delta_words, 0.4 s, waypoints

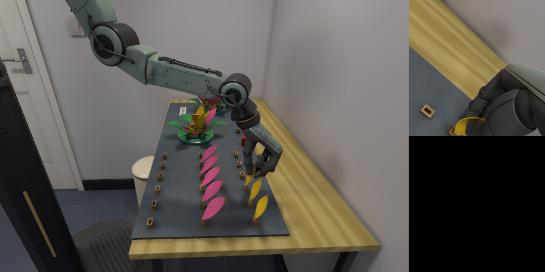R 151 421 569, -20 97 -10, 97 21 7, 0, tips 19 46 149, 31 63 150, 8 64 150, -13 49 79. Base. Camera 509, 0 47 88, 100 0 0

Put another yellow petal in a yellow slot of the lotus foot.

R up 9t501507497i499496498m500498499r500500494 B500500500
